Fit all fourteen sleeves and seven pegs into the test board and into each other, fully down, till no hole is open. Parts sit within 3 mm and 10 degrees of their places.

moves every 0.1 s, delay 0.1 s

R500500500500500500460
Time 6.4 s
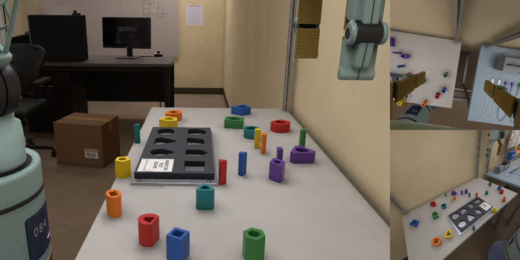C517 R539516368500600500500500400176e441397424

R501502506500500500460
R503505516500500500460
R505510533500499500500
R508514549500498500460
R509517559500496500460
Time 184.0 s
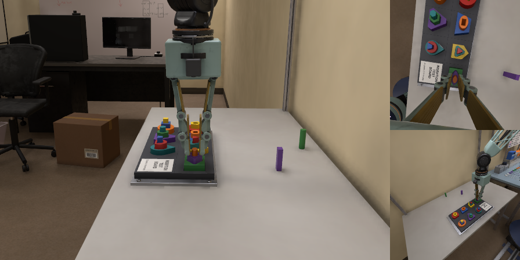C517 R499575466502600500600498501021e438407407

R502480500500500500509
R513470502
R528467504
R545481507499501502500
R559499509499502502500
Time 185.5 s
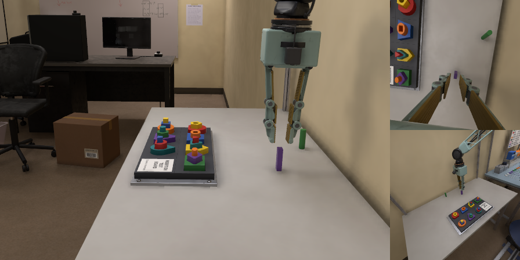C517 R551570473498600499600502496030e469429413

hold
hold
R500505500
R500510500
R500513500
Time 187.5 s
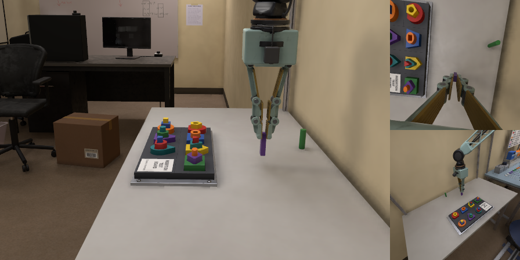C517 R539569483501600500600499496010e463426416

R448485538500499502500
R450487536500498502500
R455488533
R459490530501499502500
R465494525
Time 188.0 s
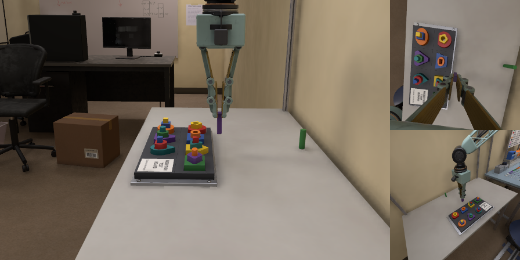C517 R513561502502600499600498498010e446419424

R470496521
R477500517
R483503513
R491507507
R497507502
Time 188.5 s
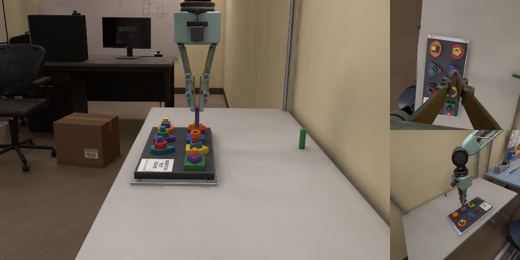C517 R500561511500600500600500498010e438419428

R500505500
hold
hold
hold
R500502500
R500503499
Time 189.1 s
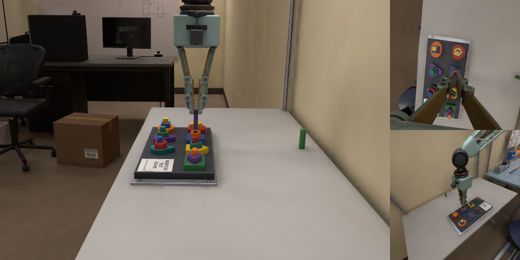C517 R500562511500600500600500498010e439419429

R500504499
R499504500
R500506500
R500506500
R500505500
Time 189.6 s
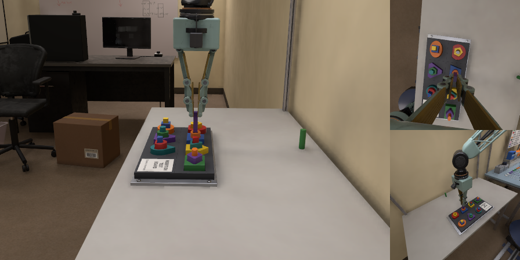C517 R500565511500600500600500498010e439420430

R500505500
R500505500
R500505500
R500505500
R500505500
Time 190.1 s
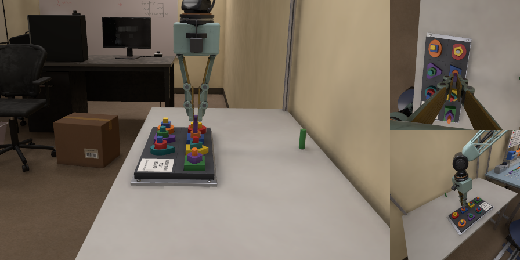C517 R500568511500600500600500498010e440421431

R500505500
R500505500
R500505500
R500505500
R500505500
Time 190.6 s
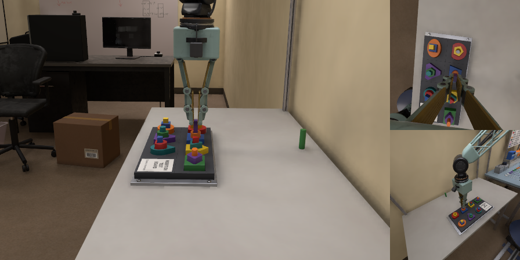C517 R500570511500600500600500498010e440422432

R500506500
R500506500
R500505500
R500505500
R500505500
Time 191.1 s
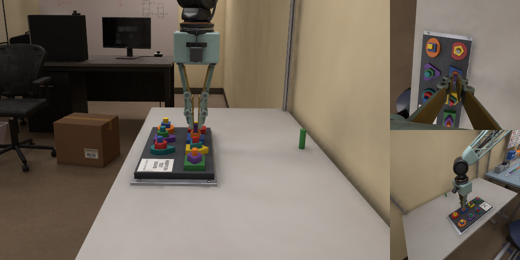C517 R500573511500600500600500498010e441423432

R500506500
R500505500
hold
hold
R500501500500500500515
R500500500500500500509
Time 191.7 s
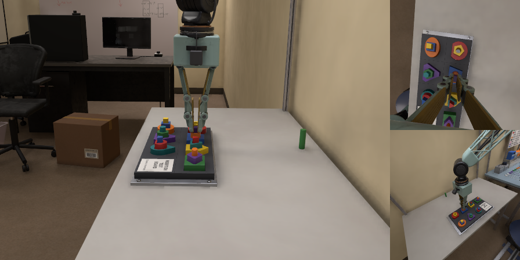C517 R500575511500600500600500498010e442424433

R500499500
hold
R500498500
R500497500
R500489500
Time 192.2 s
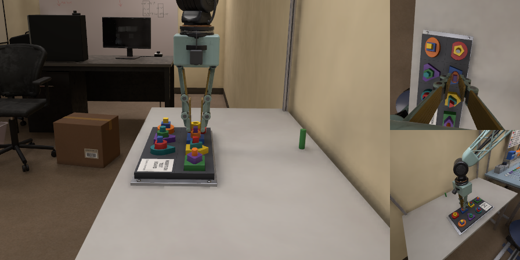C517 R500575511500600500600500498025e442424433

R503480500500501500514
R518470500500508500500
R535468501500517500500
R549479502500528500500
R556493502500536500500
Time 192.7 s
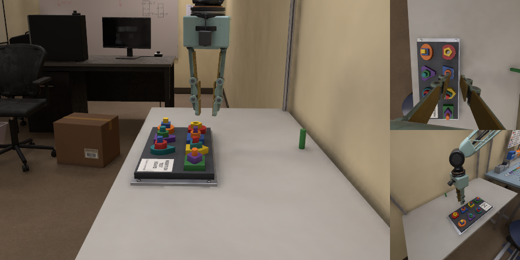C517 R510561511500600500598500481034e443422430

R560503503500540500500
R560504502500541500500
R560504502500541499500
R560505502500540499500
R559504502501540497500
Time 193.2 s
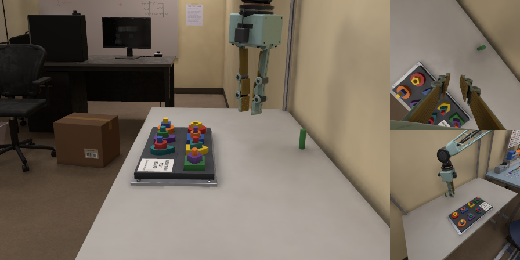C517 R541562512498600499560500420034e461437433

R559506502501539496500
R555505502502536495500
R552509502501532495500
R542512502501522496500
R533516502501512496500
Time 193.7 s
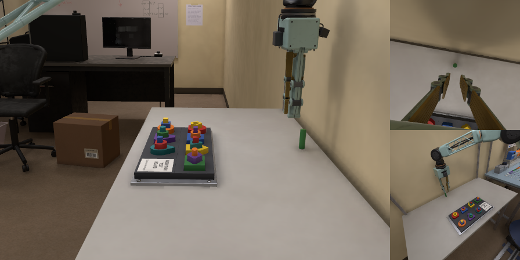C517 R569564513502600500499500400034e479458436

R520516500501505497500
R508513500
R503508501
R501503501500500498500
R500500500
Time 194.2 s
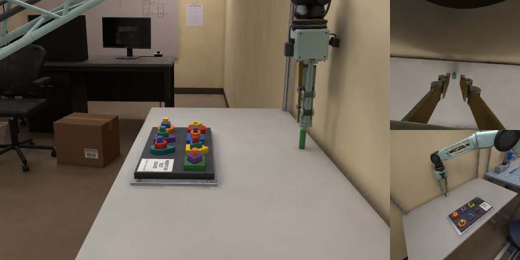C517 R576570513504600500492500400034e484467438

hold
R500501500
R500505501500503500500
R501509502501506500500
R501512503501505500500
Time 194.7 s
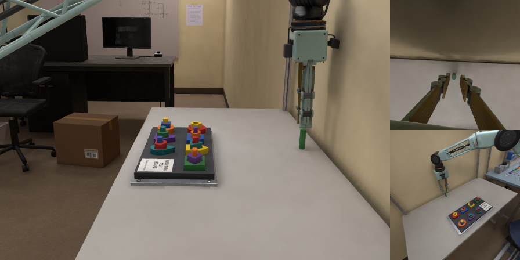C517 R576572514505600500489500401034e484466438

R501513501500503500500
R500511501
R500507500500500500474
R500502500
hold
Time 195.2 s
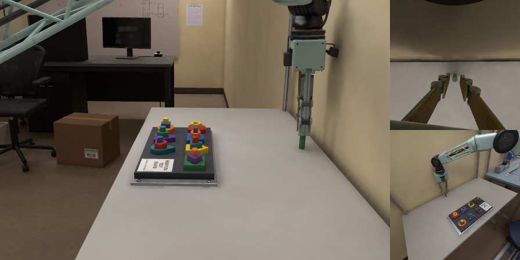C517 R576577514505600500485501401030e485469439

hold
hold
hold
R499499500
R496493501
R488486503
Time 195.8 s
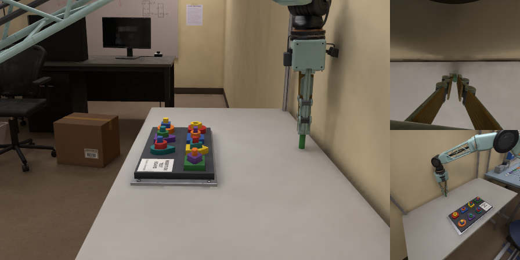C517 R576577514505600500485501401015e485469439

R470482508
R452482512500499500500
R441482515499498500500
R437484516499497500500
R436487516499497501500
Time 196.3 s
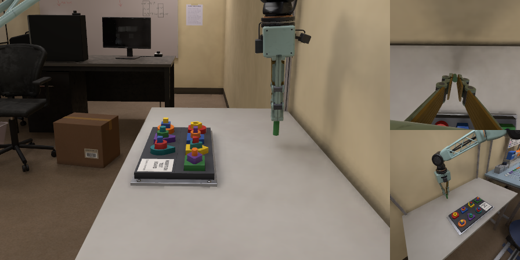C517 R555568520507600501487502401015e472452439

R436487515499497502500
R438487515499497503500
R441488515499497503500
R446490514499497502500
R451492513
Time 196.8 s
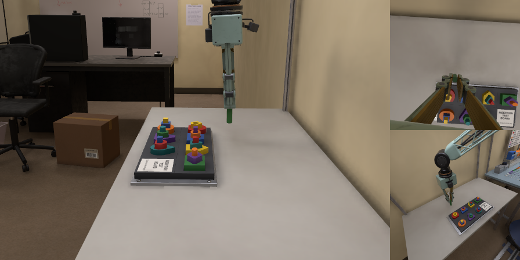C517 R522561529507600501492501400015e451435440

R458495512500499502500
R465498510500499503500
R472501508
R479505505500499502500
R489506503
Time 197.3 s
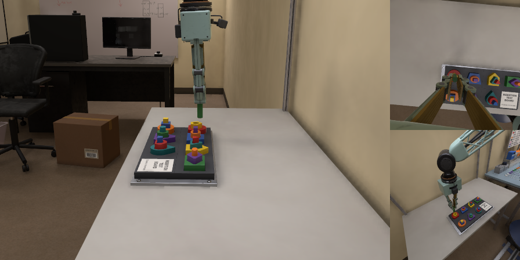C517 R502560534506600501494501400015e439429442

R497507501
R501505500
hold
R500500500
hold
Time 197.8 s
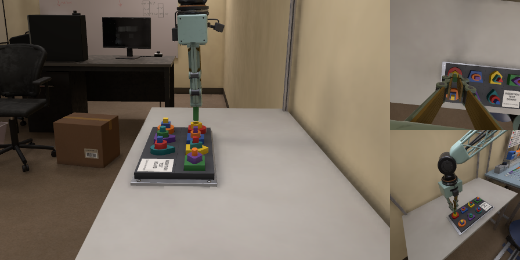C517 R500562534505600501495501400015e438430443

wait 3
R500502500
R500504500
R500505500
R500505500
R500505500
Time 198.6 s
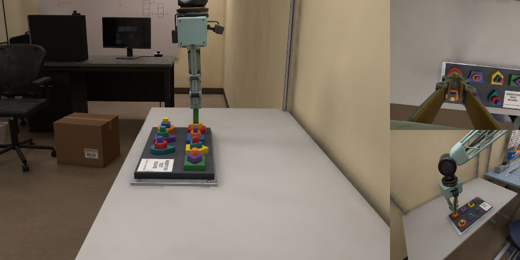C517 R500564534505600501495501400015e438430443

R500505500
R500505500
R500505500
R500505500
R500505500
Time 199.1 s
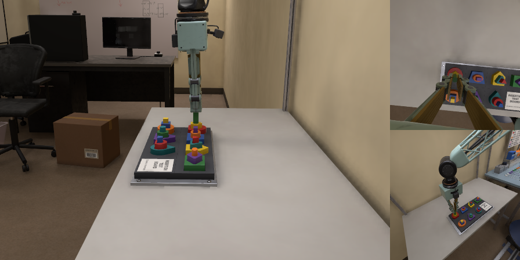C517 R500567534505600501495501400015e439431444

R500505500
R501505500
R501505500
R500505500
R500505500
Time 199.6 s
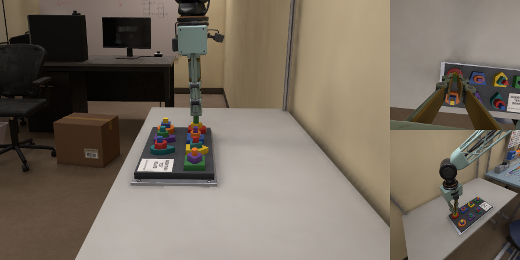C517 R500570534505600501495501400015e439432445

R500505500
R500506500
R499505500
R500505500
R500505500
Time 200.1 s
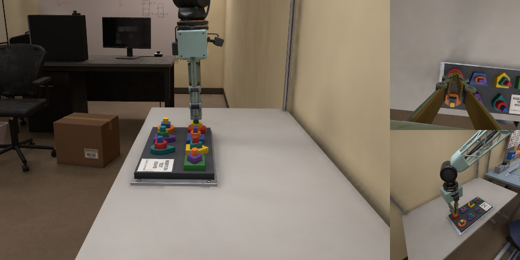C517 R500572534505600501495501400015e440433446

R500506500
R500506500
R500506500
R500504500
hold
